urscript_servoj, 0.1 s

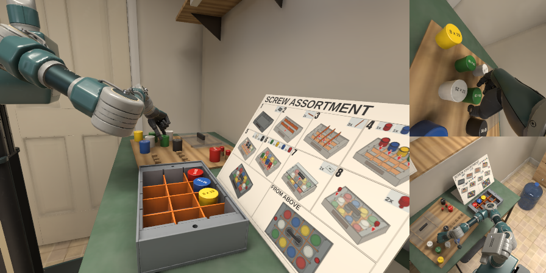R joints 58 40 -77 123 32 -68 14, 485 -5 938, 36 -22 -91, 49 87 -1, 33, tips 15 13 124, 15 80 125, 6 43 74, -10 40 66, -21 40 59. Torso joints 741. Base. Camera 284 -881 1162, 42 88 -25, 91 -42 3
servoj([1.0104, 0.6960, -1.3443, 2.1429, 0.5599, -1.1790, 0.2505])
rq_move(166)
set_thumb([0.015, 0.013, 0.124])
set_index([0.015, 0.080, 0.125])
set_middle([0.006, 0.043, 0.074])
set_ring([-0.010, 0.040, 0.066])
set_little([-0.021, 0.040, 0.059])
set_torso([0.741])
set_base([0.000, 0.000, 0.0000])

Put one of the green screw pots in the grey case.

rq_move(173)
set_thumb([0.015, 0.016, 0.124])
set_index([0.015, 0.077, 0.125])
set_base([0.000, 0.000, -0.0003])
